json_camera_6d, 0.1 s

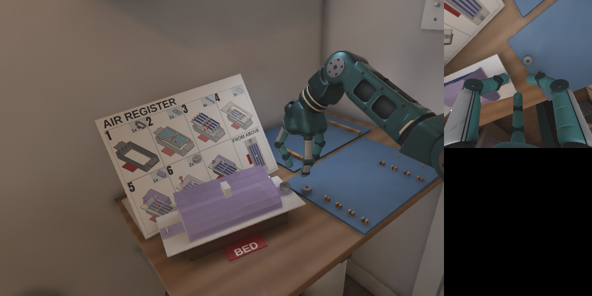R 188 40 734, 5 88 48, 86 21 -47, 36, tips 0 -27 153, 22 13 153, -23 13 152. Base. Camera 525, -12 -86 -49
{"arm": {"position": [0.188, 0.040, 0.734], "rotation": [0.516, -0.434, 0.738, 0.855, 0.212, -0.473], "gripper": 0.036, "thumb": [0.000, -0.027, 0.153], "index": [0.022, 0.013, 0.153], "middle": [-0.023, 0.013, 0.152]}, "base": [0.000, 0.000, 0.000]}

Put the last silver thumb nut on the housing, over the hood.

{"arm": {"position": [0.211, 0.052, 0.762], "rotation": [0.356, -0.498, 0.790, 0.927, 0.081, -0.366], "gripper": 0.036, "thumb": [0.000, -0.027, 0.153], "index": [0.022, 0.013, 0.153], "middle": [-0.023, 0.014, 0.152]}, "base": [0.000, 0.000, 0.000]}
